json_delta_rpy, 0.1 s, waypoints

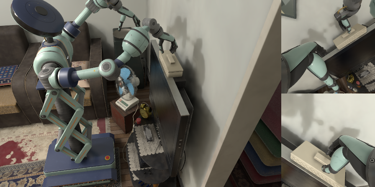R 728 -131 801, 7 5 -100, 99 8 7, 36, tips 15 21 124, 21 71 125, 4 72 126, -13 72 122. L 522 32 880, 0 0 -100, -100 0 0, 96, tips 15 12 123, 21 -106 124, 4 -106 125, -13 -107 122. Camera 415 -1203 1416, 11 75 -65, 99 -15 -1

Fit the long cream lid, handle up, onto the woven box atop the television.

{"right": {"position": {"x": -60.1, "y": -1.0, "z": 17.7}, "rotation": {"roll": -0.1, "pitch": 0.3, "yaw": 0.1}, "grip": 0.37, "thumb": {"thumb_x": 0.1, "thumb_y": -0.2, "thumb_z": 0.0}, "middle": {"middle_x": 0.0, "middle_y": 0.1, "middle_z": 0.0}, "ring": {"ring_x": 0.0, "ring_y": -0.7, "ring_z": 0.0}}, "left": {"position": {"x": -0.6, "y": -1.0, "z": -0.5}, "rotation": {"roll": 0.1, "pitch": 0.0, "yaw": 0.0}}}
